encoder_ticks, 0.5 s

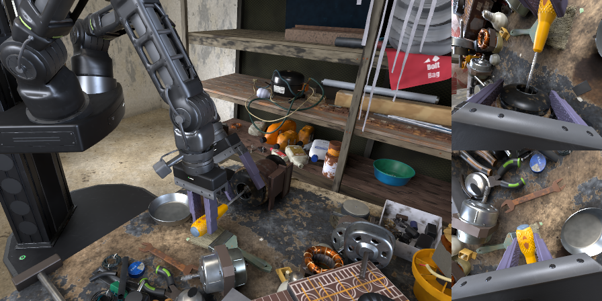R joints 9 34 -29 108 -3 25 104, 448 -437 57, 8 -4 -100, -73 68 -9, 31. L joints -45 79 -6 74 -85 7 -10, 556 -318 61, 47 -46 -76, -56 51 -65, 103. Torso joints 387. Camera 439 -936 496, 9 89 -45, 100 -9 2
2149,2438,1722,3280,2017,2331,3227,31,1532,2942,1983,2886,1083,2124,1939,103,387

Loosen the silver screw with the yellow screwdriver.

1915,2490,1519,3505,2016,1891,3328,0,1547,2940,2005,2884,1101,2139,1902,94,387
